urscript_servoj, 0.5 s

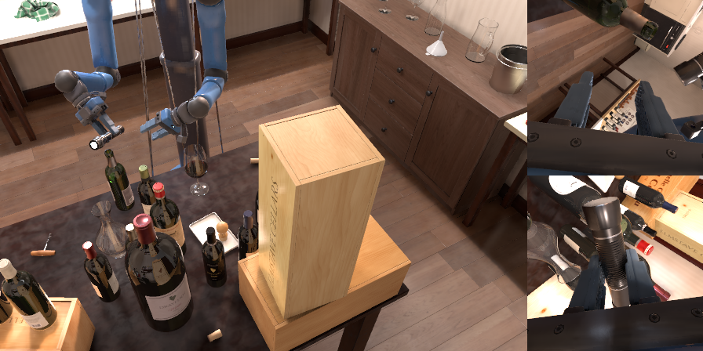R joints -3 8 119 42 -93 13, 526 -43 1166, 38 69 -61, -25 71 65, 27. L joints 3 -7 117 59 -94 -143, 419 43 1092, 15 -84 -51, 35 -44 83, 50. Torso joints 830. Base. Camera 1592 647 2188, -68 -10 -73, -16 99 1
servoj([-0.0484, 0.1389, 2.0840, 0.7412, -1.6167, 0.2295]) # right
rq_move(182) # right
servoj([0.0510, -0.1192, 2.0497, 1.0228, -1.6469, -2.4970]) # left
rq_move(119) # left
set_torso([0.830])
set_base([0.000, 0.000, 0.0000])

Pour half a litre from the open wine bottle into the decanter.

servoj([-0.0368, 0.1400, 2.0788, 0.7507, -1.6179, 0.2218]) # right
rq_move(254) # right
servoj([0.0388, -0.1152, 2.0471, 1.0152, -1.6400, -2.4904]) # left
set_base([0.021, -0.050, 0.1183])
